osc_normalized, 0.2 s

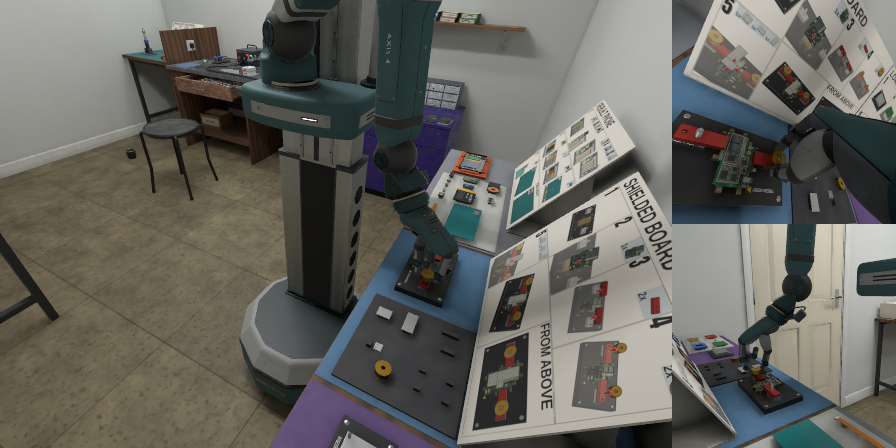R 250 430 47, 1 1 -100, 43 90 2, 9, tips 10 28 125, 19 62 125, 6 44 69. Base. Camera 742 462 483, -73 -35 -58, -46 89 4

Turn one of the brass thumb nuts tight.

[0.000, 0.000, 0.000, 0.000, 0.000, 0.000, 1.00, 0.007, 0.001, 0.000, 0.000, 0.000, 0.000, 0.000, 0.000, 0.000, 0.000, 0.000, 0.000]
